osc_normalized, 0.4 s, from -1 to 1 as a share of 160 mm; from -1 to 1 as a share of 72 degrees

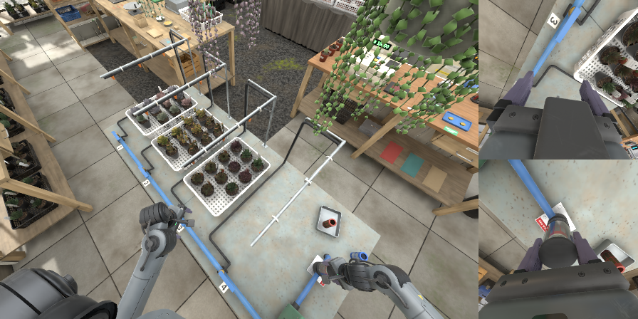R 323 -358 130, 0 1 -100, 70 71 1, 58. L 234 289 250, 9 -8 -99, 99 5 9, 94. Base. Camera 220 26 1003, 45 19 -87, 40 -92 0

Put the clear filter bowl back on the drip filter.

[0.001, 0.003, -0.002, 0.001, -0.003, -0.186, -0.03, 0.000, 0.000, 0.000, 0.000, 0.000, 0.000, -1.00, 0.000, 0.000, 0.000]
